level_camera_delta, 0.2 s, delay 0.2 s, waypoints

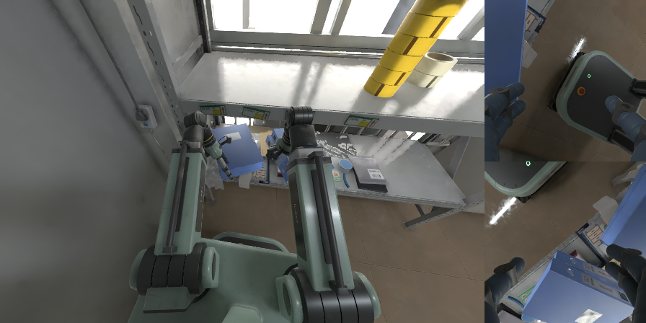R 161 528 403, -1 100 8, -71 -6 70, 96, tips 0 -57 145, 12 56 147, -12 56 147. L -66 579 414, 41 89 -19, 30 -33 -89, 95, tips 0 57 145, 12 -56 147, -12 -56 147. Camera 830, 0 79 62, 100 0 0

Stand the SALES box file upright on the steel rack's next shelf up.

R481509523505511509501t500500500i500501500m500501500 L492502515509509490499t500500500i500500500m500500500
